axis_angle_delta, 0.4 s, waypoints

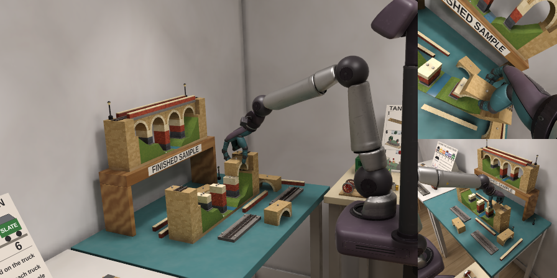R 564 -65 160, 0 -2 -100, 100 -5 0, 45, tips 15 16 124, 24 75 125, 7 75 125, -10 43 56, -22 42 51. Camera -161 1477 643, 46 -86 -23, -88 -46 -6

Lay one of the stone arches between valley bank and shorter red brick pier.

position: 0.0 0.0 -0.5; rotation: -0.87 -0.46 -0.19 0.1; gripper: 4.6; thumb: 0.0 -0.2 0.0; index: 0.0 0.2 0.0; middle: 0.0 0.2 0.0; ring: 0.0 0.0 0.0; little: 0.1 -0.1 0.0
